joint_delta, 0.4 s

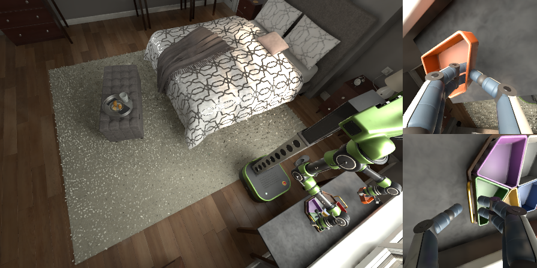R joints -7 -8 104 -25 -97 -85, 445 -189 818, 0 26 -96, 1 96 26, 26, tips 0 -22 145, 12 22 146, -12 21 147. L joints 11 -3 104 17 -113 50, 479 298 850, 19 27 -94, -51 -80 -33, 0, tips 0 7 143, 12 -7 146, -12 -8 146. Torso joints 699. Base. Camera 40 -1087 2152, -40 28 -87, 44 89 9

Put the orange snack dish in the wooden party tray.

R501500498496511494501t500500500i500499500m500500500 L447438557448490334501t500474483i500527484m500527484 B500500500
